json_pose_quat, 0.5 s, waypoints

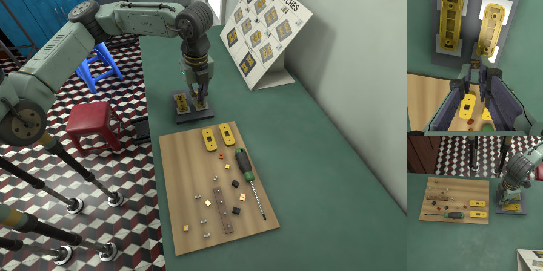R 679 132 75, 0 -1 -100, 95 32 0, 11. Camera 651 -358 552, 5 58 -81, 99 -11 -2
{"arm": {"position": [0.679, 0.132, 0.075], "rotation": [0.001, 0.585, 0.811, -0.003], "gripper": 0.011}}

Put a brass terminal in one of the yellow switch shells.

{"arm": {"position": [0.689, 0.164, 0.055], "rotation": [0.001, 0.657, 0.753, 0.001], "gripper": 0.008}}
